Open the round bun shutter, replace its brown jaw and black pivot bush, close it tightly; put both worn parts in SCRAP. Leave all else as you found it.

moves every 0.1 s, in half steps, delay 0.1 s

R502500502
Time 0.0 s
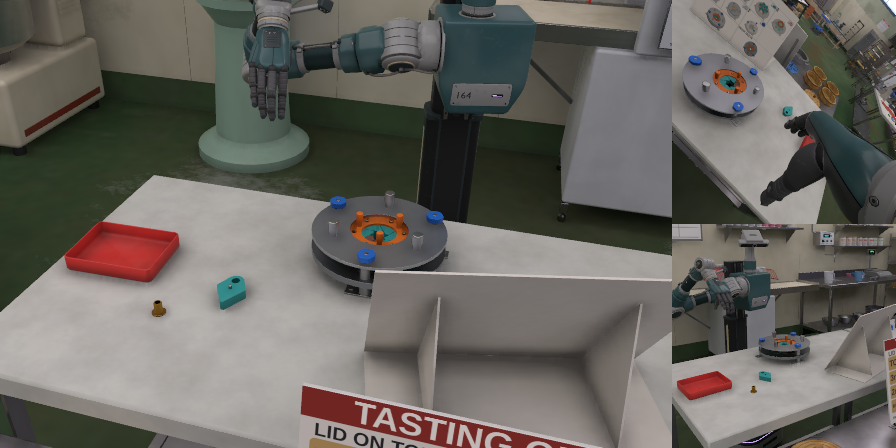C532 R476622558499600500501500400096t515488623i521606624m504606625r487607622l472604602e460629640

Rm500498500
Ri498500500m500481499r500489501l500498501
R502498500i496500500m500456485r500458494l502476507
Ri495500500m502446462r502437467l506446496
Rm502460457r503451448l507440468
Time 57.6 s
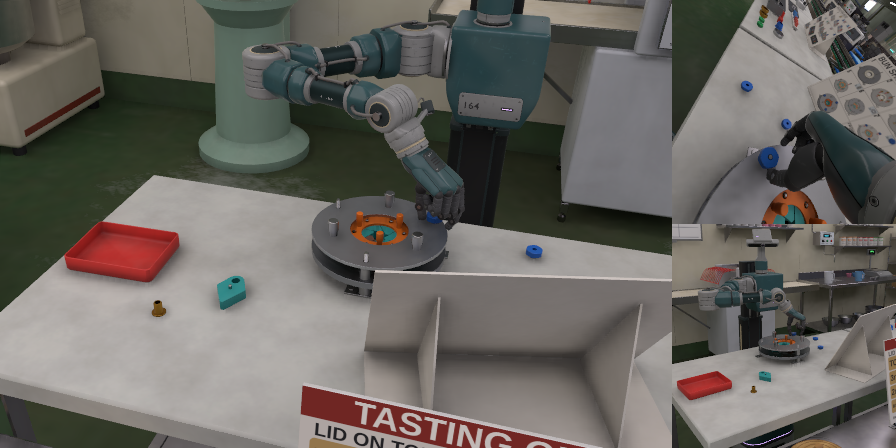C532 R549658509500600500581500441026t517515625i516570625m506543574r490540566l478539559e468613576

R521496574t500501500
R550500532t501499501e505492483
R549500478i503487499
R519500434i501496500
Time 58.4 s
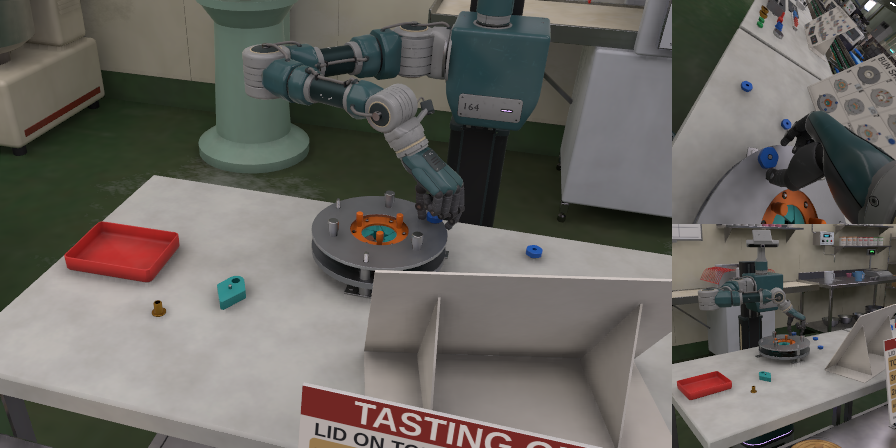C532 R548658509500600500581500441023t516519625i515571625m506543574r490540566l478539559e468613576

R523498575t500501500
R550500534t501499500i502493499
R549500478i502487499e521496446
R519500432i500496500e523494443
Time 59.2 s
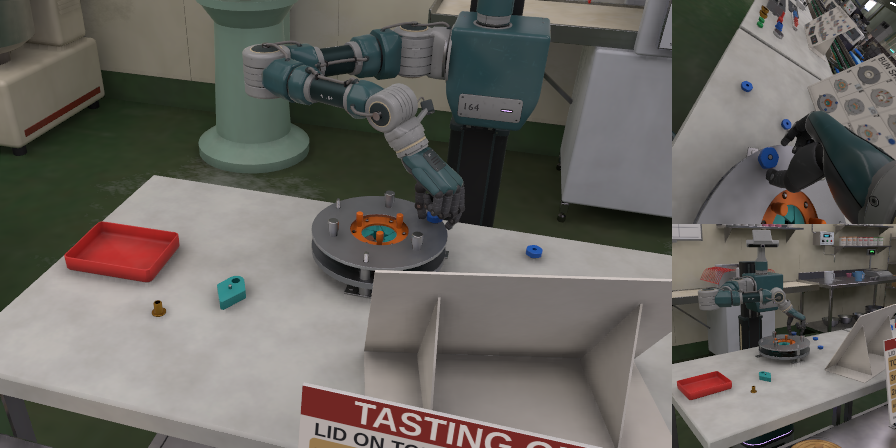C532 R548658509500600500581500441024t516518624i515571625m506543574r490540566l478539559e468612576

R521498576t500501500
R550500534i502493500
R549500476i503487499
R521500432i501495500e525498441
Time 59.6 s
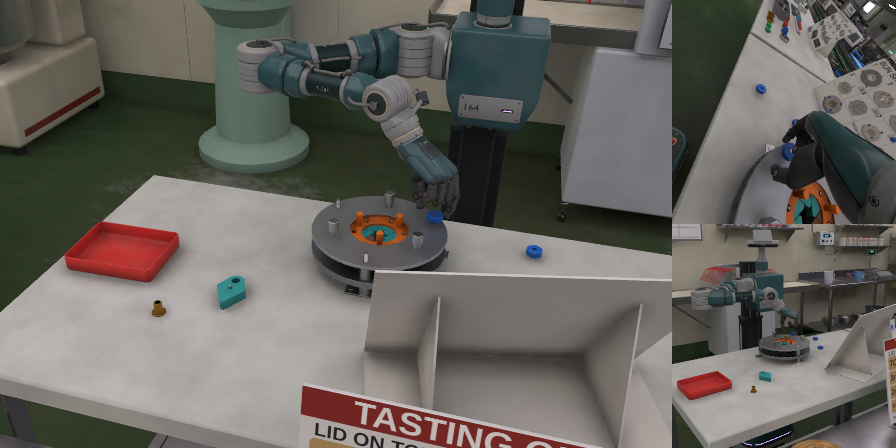C532 R550657520500600499581500441021t515523624i514575625m506543574r490540566l479539559e465613582

R487502425i500499500e516496465
R479500447
R492500475t492514499
Rt498507499
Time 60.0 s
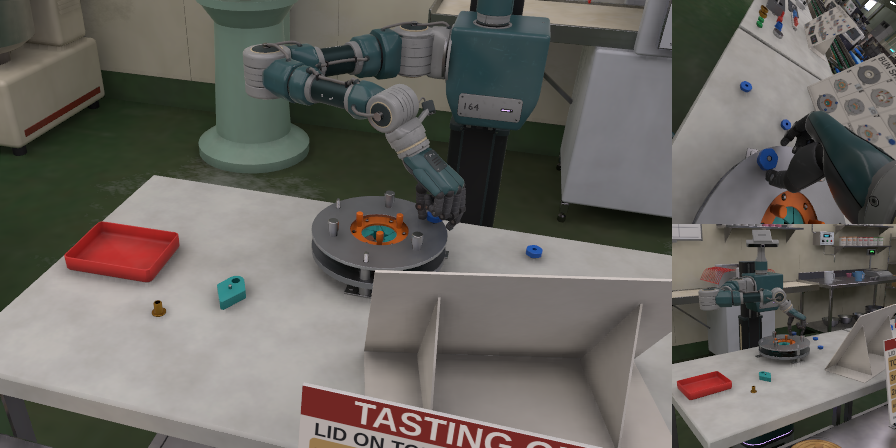C532 R550658508500600501581500441028t518513625i516570625m506543574r490540566l478539559e469612574

Rt500501500
hold
hold
R480500526
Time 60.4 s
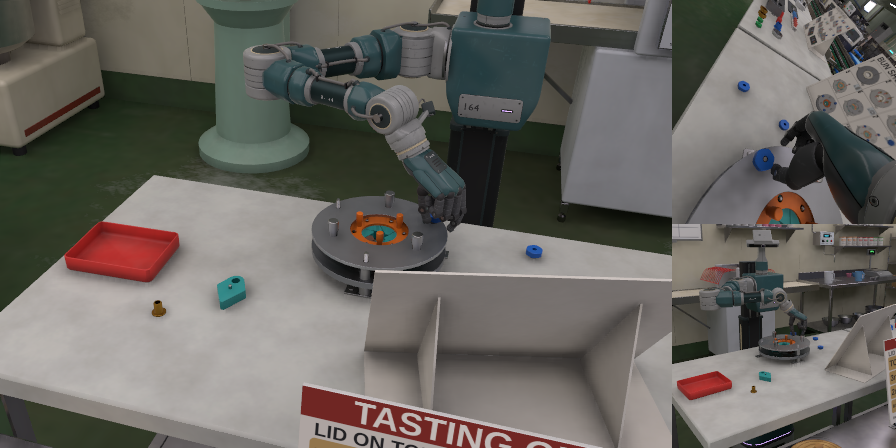C532 R550657507500600500581500441019t514523624i515571625m506543574r490540566l478539559e469612573

R464500553
R482498574
R522498571
R552502532
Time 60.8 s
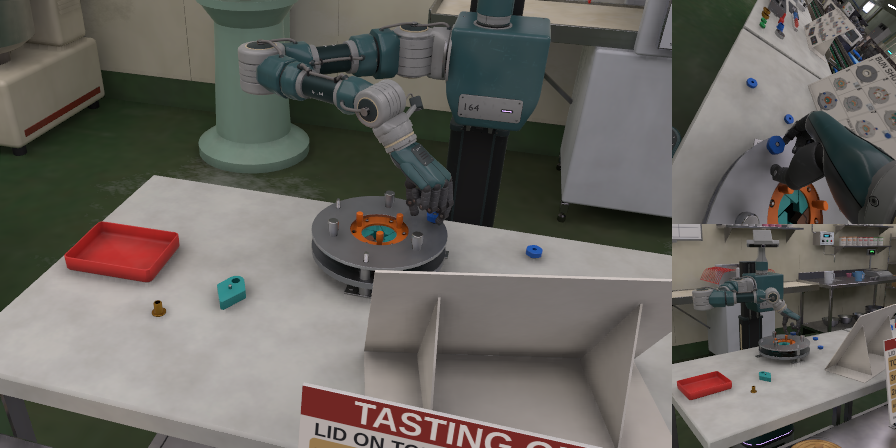C532 R545657513500600499581500441021t515523624i515574626m506543574r490540566l478539559e465612583

R551500477i502486499
R519500432i500496500
R484502428i500499500e511496472
R457500471i500501500e491498520
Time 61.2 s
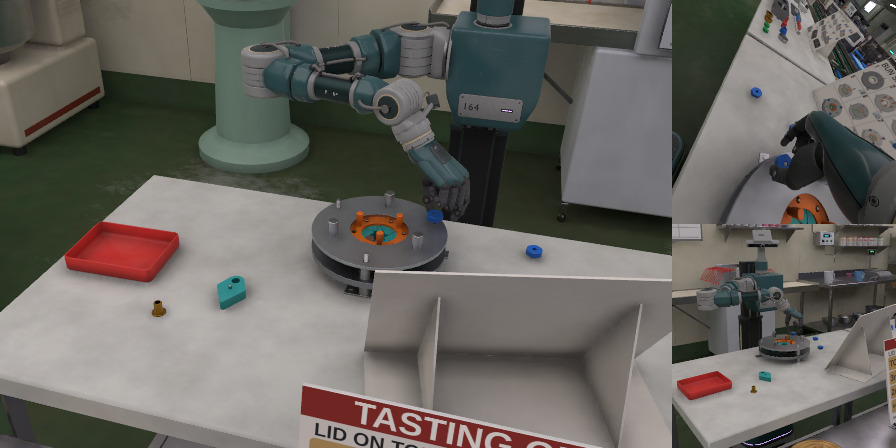C532 R553657515500600500581500441020t516522624i515570625m506543574r490540566l479539559e468613575

R455498524t493512499
R485498569t498505499
R523498575t500501500
R550500534
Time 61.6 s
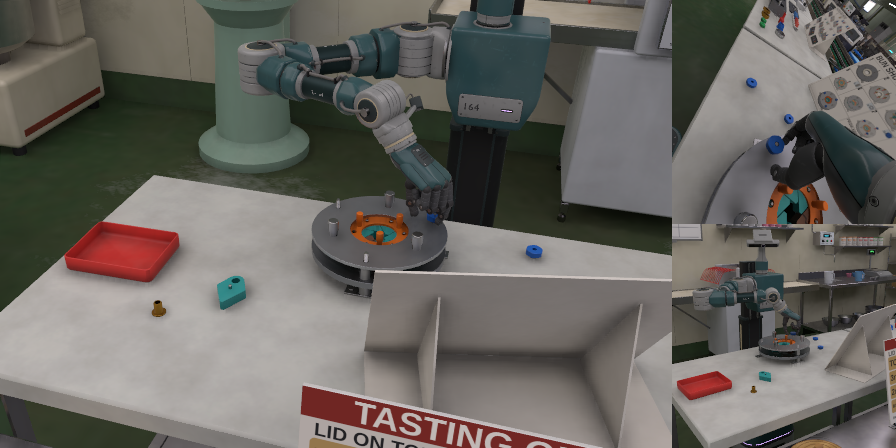C532 R545657514500600499581499441022t514523624i513578626m506543574r490540566l478539559e465613583

R549500478i502487499
R521500432i500496500
R484500428i500499500
R457498471i500501500
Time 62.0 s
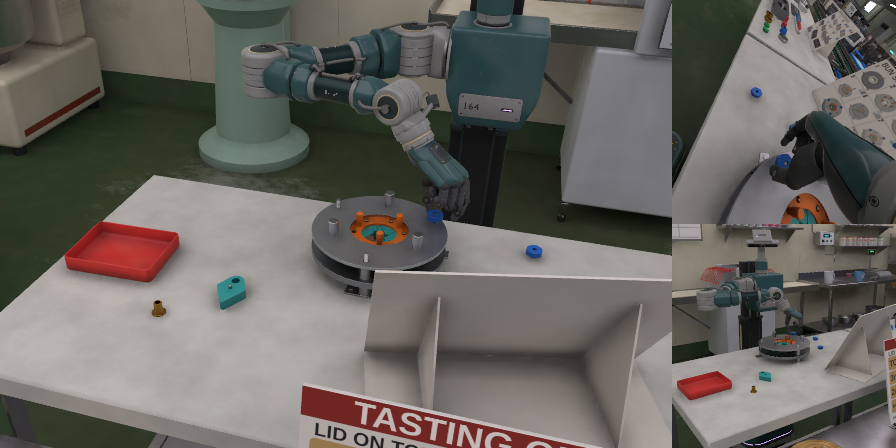C532 R553657515500600500581500441020t515522625i515571625m506543574r490540566l479539559e468613575

R455500524t492512499e475494557
R485498569t498505499
R523496575t500501500
R550500534t501499500
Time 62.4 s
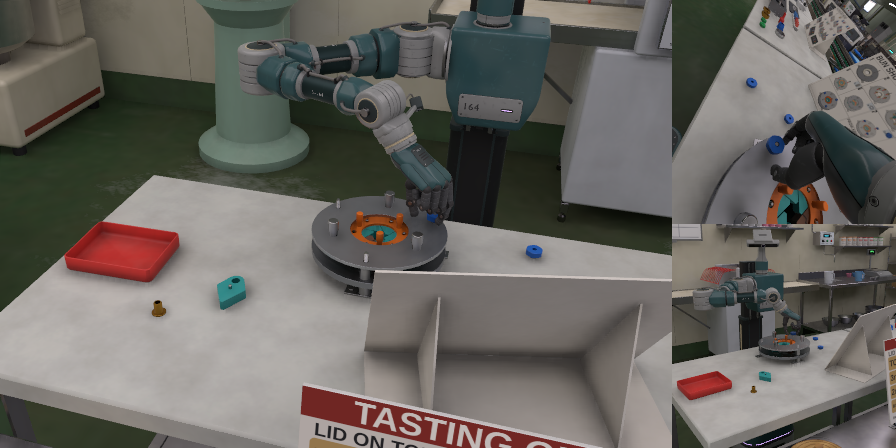C532 R545657514500600499581499441023t514523624i514578626m506543574r490540566l478539559e465612583

R549500478i502487499
R519500432i500496500
R484502428i500499500
R457498471i500501500
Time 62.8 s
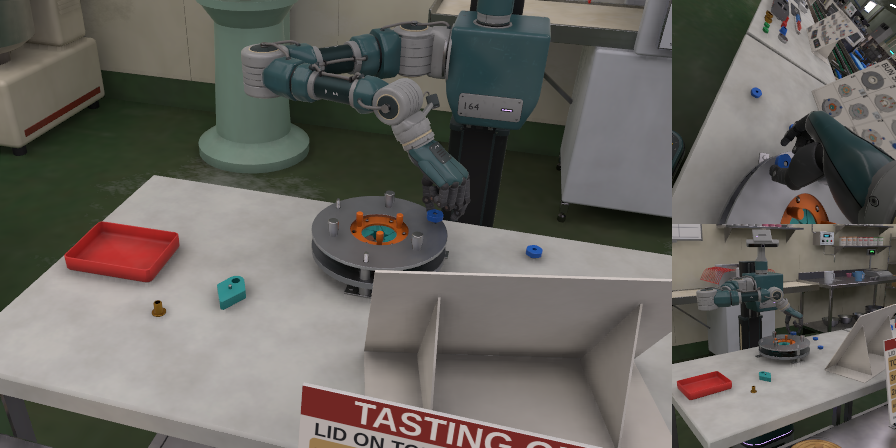C532 R553657513500600501581501441024t520518625i515570625m506543574r490540566l479539559e468613575

R456500526t493512499
R485498569e473494566
R523496575t500501500e484490539
R550500532
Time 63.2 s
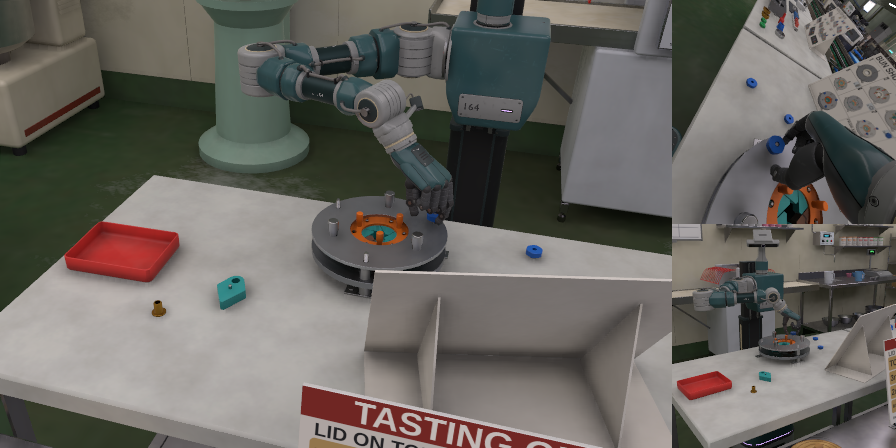C532 R545657514500600499581499441023t514523624i514579626m506543574r490540566l478539559e465613583

R549500476i502487499
R519502432i500496500
R484500430i500499500
R457498473i500501500
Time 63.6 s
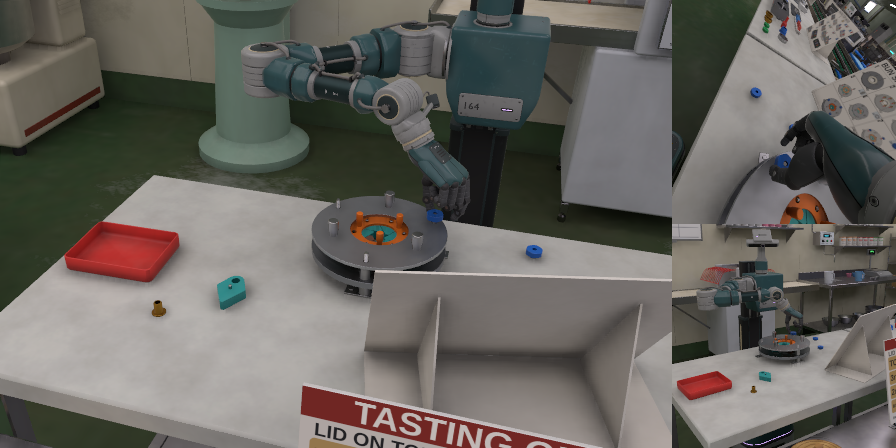C532 R553657513500600501581501441024t520517625i516570625m506543574r490540566l479539559e468613575

R455500524t492512499
R485498569t498505499
R523496575t500501500
R550500534e507494483
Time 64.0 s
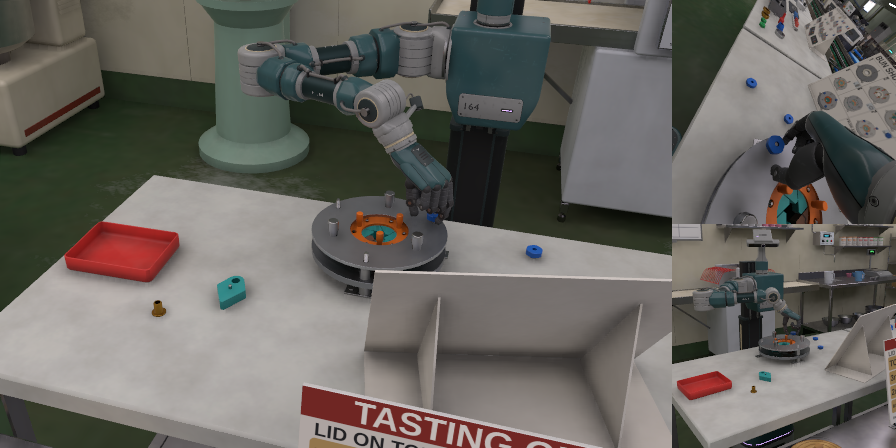C532 R545657513500600500581500441020t514523624i515573625m506543574r490540566l478539559e465613583

R549500476i502487499e523494443
R519500432i500496500e523496443
R484500428i499500500
R457498473
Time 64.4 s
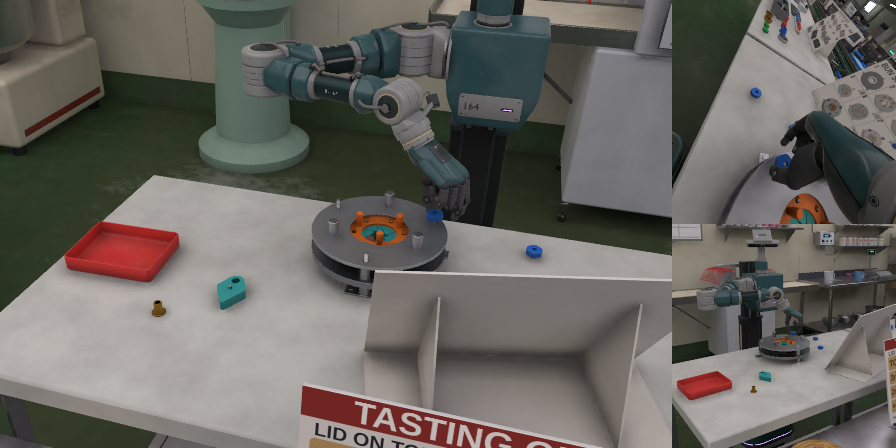C532 R553657513500600501581500441024t520517625i516570625m506543574r490540566l479539559e468612575

R456500526t493512498i500501500
R485500569t498505499
R523496573t500501500
R550500532i502492500
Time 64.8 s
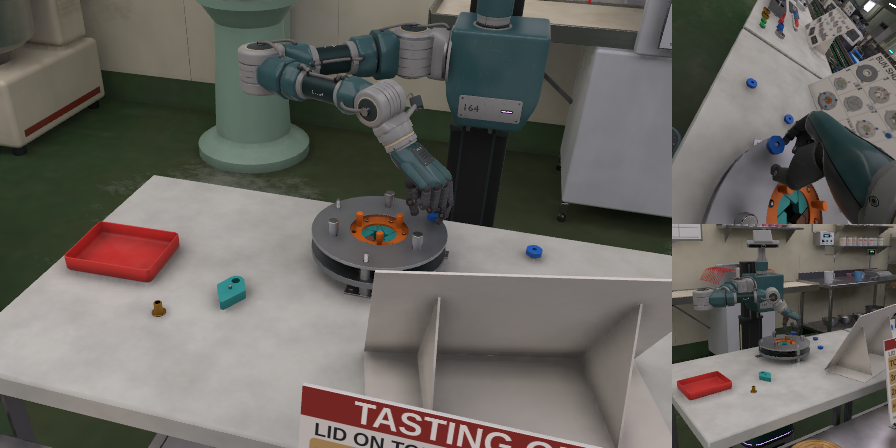C532 R545657514500600499581499441022t514523624i513579626m506543574r490540566l479539559e465613583

R548500482t501499500i502487499
R516500463i500496499
R482500477i500499500
R475498494i500501500
